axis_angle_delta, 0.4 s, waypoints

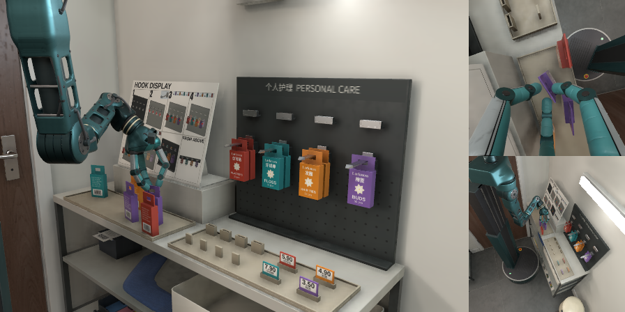R 276 239 119, 16 -21 -96, -96 20 -20, 21, tips 0 -19 153, 16 9 152, -16 9 152. Base. Camera 265 -838 427, 22 95 -21, 97 -23 0

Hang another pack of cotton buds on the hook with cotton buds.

position: 0.0 0.1 0.3; rotation: 0.97 -0.25 0.07 0.2; gripper: 2.4; thumb: 0.0 -0.1 0.0; index: 0.1 0.1 0.0; middle: -0.2 0.1 0.0
